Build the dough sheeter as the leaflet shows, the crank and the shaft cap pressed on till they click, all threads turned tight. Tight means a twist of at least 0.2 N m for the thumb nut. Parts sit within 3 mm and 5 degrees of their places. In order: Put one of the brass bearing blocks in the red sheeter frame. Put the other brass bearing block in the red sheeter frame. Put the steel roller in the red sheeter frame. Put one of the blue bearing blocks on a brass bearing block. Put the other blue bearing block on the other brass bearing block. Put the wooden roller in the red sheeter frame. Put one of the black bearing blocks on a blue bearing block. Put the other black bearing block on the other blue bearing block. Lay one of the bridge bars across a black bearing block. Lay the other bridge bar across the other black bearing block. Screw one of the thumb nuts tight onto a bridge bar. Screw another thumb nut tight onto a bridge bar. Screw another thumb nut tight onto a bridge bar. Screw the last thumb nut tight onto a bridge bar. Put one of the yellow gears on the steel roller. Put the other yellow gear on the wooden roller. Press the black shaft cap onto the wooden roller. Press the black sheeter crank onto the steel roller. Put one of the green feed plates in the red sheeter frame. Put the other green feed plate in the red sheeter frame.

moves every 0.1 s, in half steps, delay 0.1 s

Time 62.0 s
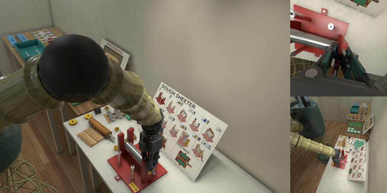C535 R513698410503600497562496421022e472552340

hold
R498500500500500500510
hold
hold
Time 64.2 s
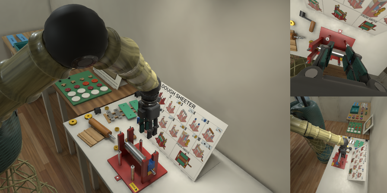C535 R510680439502600496566495425036e470545358

R474520605500492500500e513516593
R472520607500494500503e511518593
R474520607502494500500
R474520605502492500500
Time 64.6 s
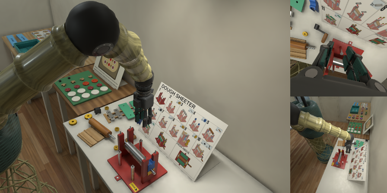C535 R504684462503600496569495428040e473548379

R472520605502492500500e501524590
R472520605500494498503e501528588
R474522607500494498500
R478524605502494500500
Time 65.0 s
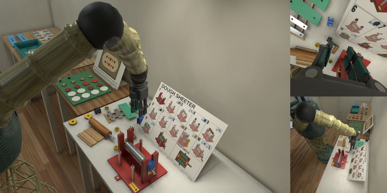C535 R499689485503600496573495432043e474553399

R483528599502494500500
R494528580e499540564
R505532552e506540542
R521538519e513538521
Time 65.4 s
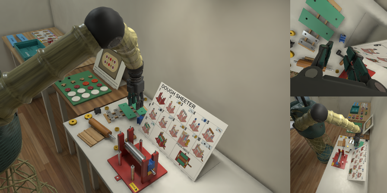C535 R495695506503600496576495435042e473562416

R534546492e518536503
R531546484e518532497
R517536489e512522501
R504524496e506514504
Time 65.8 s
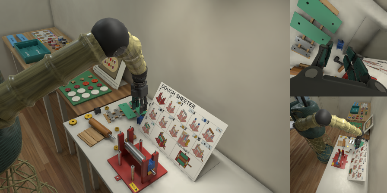C535 R501704507503600497576495435042e476570419

R500510500
hold
R500500498
hold
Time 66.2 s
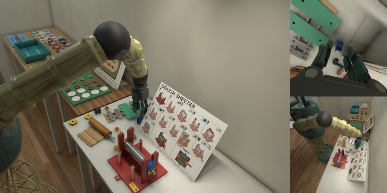C535 R501707506504600497576495435042e477572420

hold
hold
R504514506496498496489
R510530509494496494500
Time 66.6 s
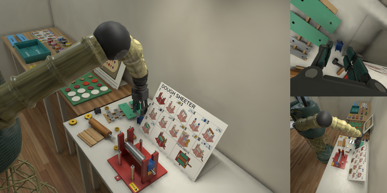C535 R502708506505600496576494435042e477572421

R508544508
R506546502498498498500
R504538498
R502526498e506518504
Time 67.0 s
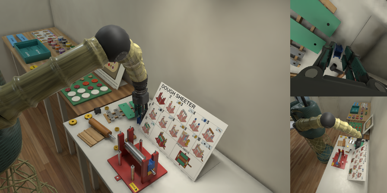C535 R503717507507600494577491437031e477578426

R500514500e506512500
hold
hold
R498498498500500500478
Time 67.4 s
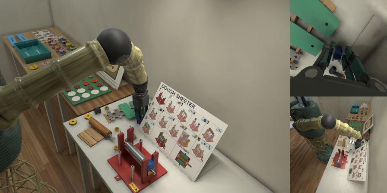C535 R504719507507600494577491437031e477579426

hold
R500500500
hold
hold
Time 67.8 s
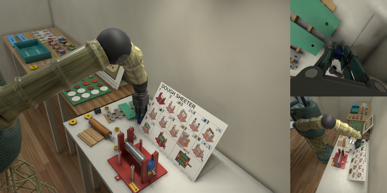C535 R503719507507600494577491437022e477579426

hold
R498484502
R496464500
R494432494
R489410485e488438461
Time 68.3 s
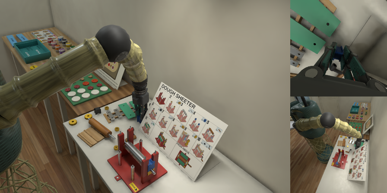C535 R503714507507600494577491437022e477576425

R486400469500502500500e485428447
R482406453500506500500e483426441
R481414439500510500500e481424433
R478420429498510502500e478426431
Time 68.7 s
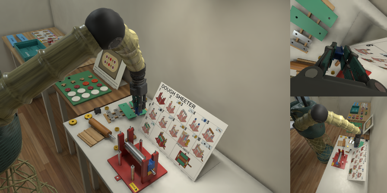C535 R499691498508600495574491434022e472557412

R476430421498512502500e476432427
R478438415498512500500e476436423
R479446409498512500500e474440419
R477450405498512502500e472446416
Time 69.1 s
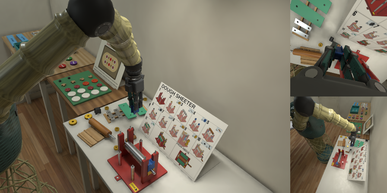C535 R495679482508600494569490428022e468546399

R475454403498514502500e470450414
R475460403498512500500e468454414
R475472403500508500500e470462418
R477488405500506502500e476470425
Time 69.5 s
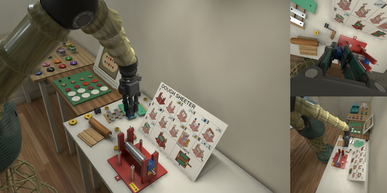C535 R489669459507600494562491422022e460532376

R482512425498504502500e489488451
R487534451e501502482
R493538476e508508502
R498528494
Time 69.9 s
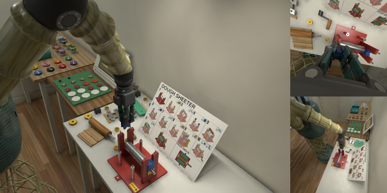C535 R486673447506600493561491421022e458531370

R498514500
R498506500
hold
hold
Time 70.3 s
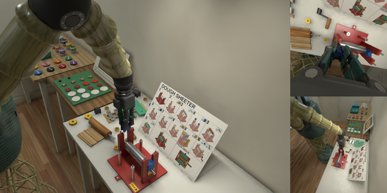C535 R486676447506600493561490421022e459532372

R500500500
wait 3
R500506500502500502500
R500514498
R500516498502500502500
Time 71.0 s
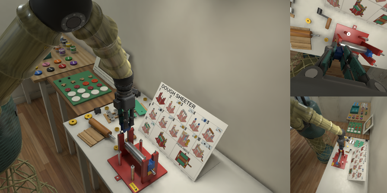C535 R486677447505600493561492421022e460533371

R500514500
R500508502
hold
hold
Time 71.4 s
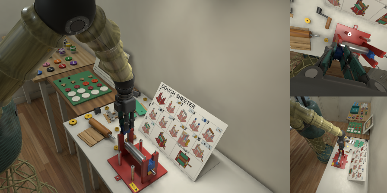C535 R487680447505600494561492421022e462534372

hold
R498514500
R498532500
R500554502e522524529
R500564500e526530535
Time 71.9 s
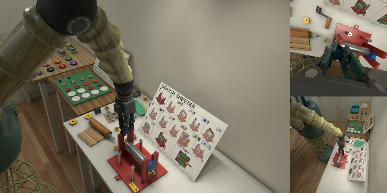C535 R486683447505600494561492421022e463535374

R500560500e522526535
R500546500e515520529
R498530500e509512522
R498516500
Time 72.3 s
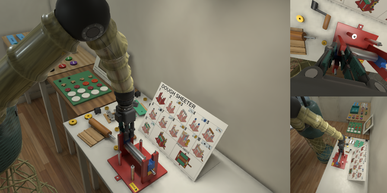C535 R487696447504600494561492421022e468541381

R500508500
hold
R500502500
hold
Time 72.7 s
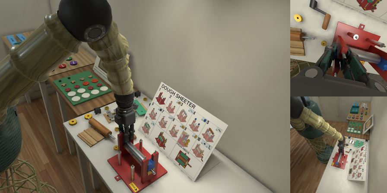C535 R486698447504600494561493421022e468542383

R500500500
hold
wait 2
R500500500500500500510
hold
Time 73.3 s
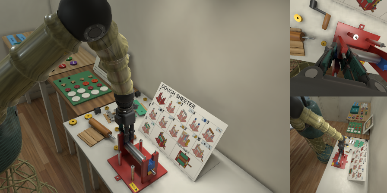C535 R487698447505600494561492421022e468542383

hold
hold
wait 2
R500496502
R498486502
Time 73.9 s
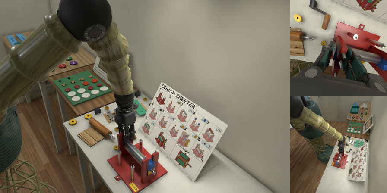C535 R487698447505600494561492421032e468542383

R498474502
R496446504
R496418506e470464452
R489400509e465460446
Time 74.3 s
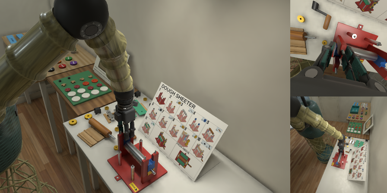C535 R486692447505600494561492421032e466539380

R485398515e462460452
R479412527500498500500e465466472
R470436536500494500506e472474495
R460468544500478502500e491492512
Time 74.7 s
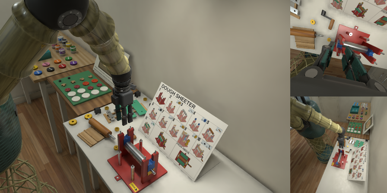C535 R483671450505600494562493422032e458530370

R451500550498454504514e517516521
R453528548500436506500
R460544544500424506508
R460552540502418506500e551554525
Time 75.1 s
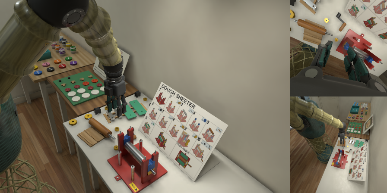C535 R474669460504600495582493444046e460532374

R460554540502418506507e553560525
R462556538502418506500e551562529
R464556536502418506508e544560532
R462558536502418504500e542560534
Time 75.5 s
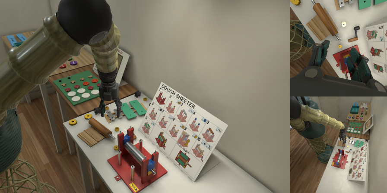C535 R465682470502600497600498509065e472547382

R462558536504418504507
R464562536504422504500
R468566532504428502500e530562546
R470572528504452502500e523558549
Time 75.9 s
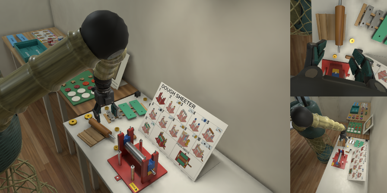C535 R458694476501600499582500558078e478557389

R477572523502478502500e515548553
R487556511e508532540
R494536504e505520522
R498518500e504510508
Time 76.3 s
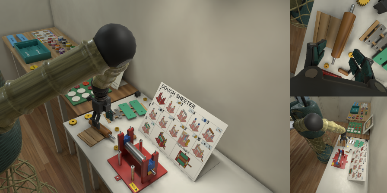C535 R453708481499600499566501575078e482567400

hold
hold
hold
R496510506500504498478
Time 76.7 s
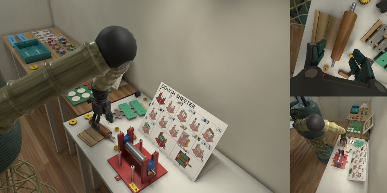C535 R453711481500600500566500575078e482569401

R491520512500506498500
R485528515
R483532517
R483534515e502526532
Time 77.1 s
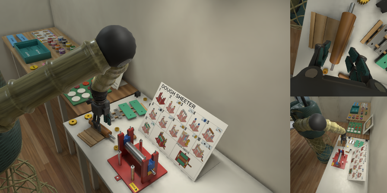C535 R451715483500600500568500573056e481570406

R483532515
R485524511
R491516510
hold
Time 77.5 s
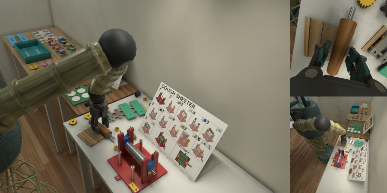C535 R448721486500600500568500573056e481575413

hold
R500500498500500500469
hold
hold
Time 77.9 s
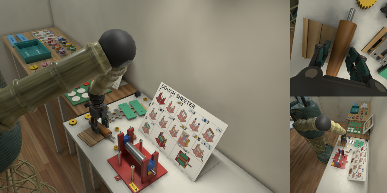C535 R448722487501600500568500573052e481575414

hold
hold
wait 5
R500486500
R500466498
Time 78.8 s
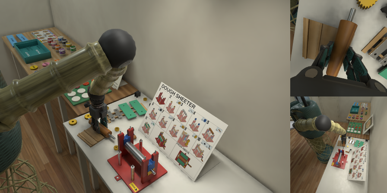C535 R447722487501600500568500573039e481575414

R504436496e496462460
R506410492e495450442
R515400483e494444428
R521398475e492444419
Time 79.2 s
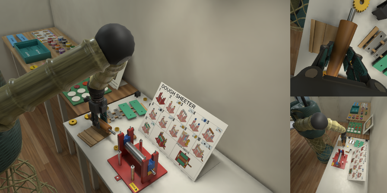C535 R448710486501600500568500573039e480568407

R530404466500502500500e493452409
R536410460500506500500
R543416452500506500500
R547422446500506500500
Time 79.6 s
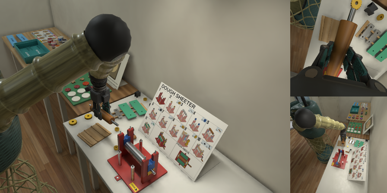C535 R454690479501600500570499572039e478557388

R553430439498508500500e491480395
R557438435498508500500
R562444433498508500500
R562448431498508500500e485496401
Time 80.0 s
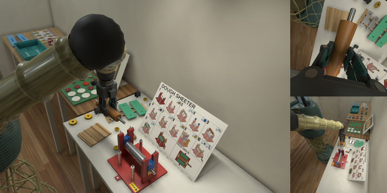C535 R465675466501600500573499568039e476552366

R562452429500508500500e485504401
R564458427500506500500e483506403
R568468423498506500500e483510411
R568478423498506498500e484516415
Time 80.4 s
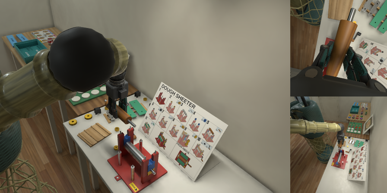C535 R478665451500600501577500564039e473552344

R568496423498506498500e488524423
R566516425e493530434
R555546437e504538454
R542570454e513538473
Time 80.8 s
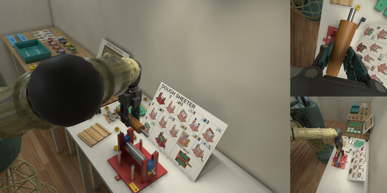C535 R492664435500600500579500561039e470557327

R525580473e520536495
R513574487
R504554496
R500532500
